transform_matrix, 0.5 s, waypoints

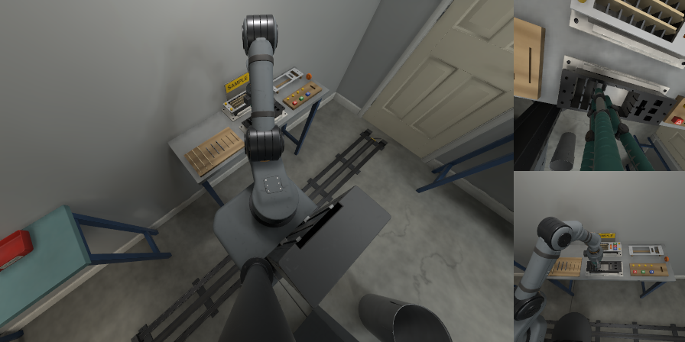R 508 -308 49, 0 0 -100, 87 -49 0, 12. Base. Camera -13 130 799, 32 -27 -91, -64 -77 0
matrix: 0.489 0.872 -0.005 0.508 0.872 -0.489 -0.001 -0.308 -0.003 -0.003 -1.000 0.049; gripper: 0.012
base: 0.000 0.000 0.000

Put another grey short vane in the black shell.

matrix: 0.490 0.872 -0.002 0.516 0.872 -0.490 0.000 -0.151 -0.001 -0.002 -1.000 0.069; gripper: 0.019
